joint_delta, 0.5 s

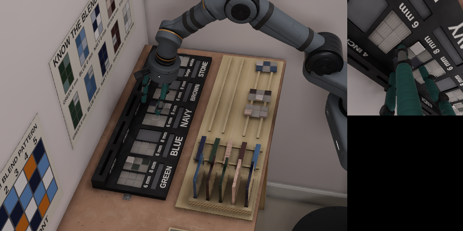R joints 45 -35 48 81 -14 43 86, 674 -210 38, 24 -7 -97, -93 26 -25, 62. Torso joints 748. Base. Camera 562 1156 1309, 3 -71 -70, -100 2 -6

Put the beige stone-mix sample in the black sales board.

R572409393619495486530508 B500500500
